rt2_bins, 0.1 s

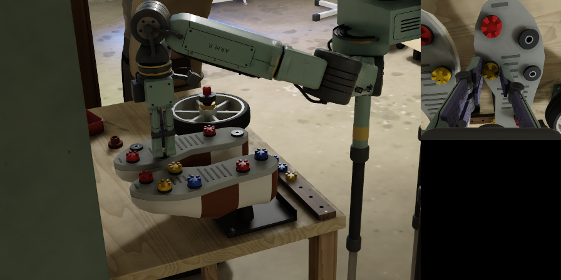R 786 110 153, 0 0 -100, -20 -98 0, 26. Base. Camera 1219 1279 756, -38 -82 -44, -90 44 -5

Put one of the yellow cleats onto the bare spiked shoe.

0 128 128 128 128 128 142 174 128 128 128
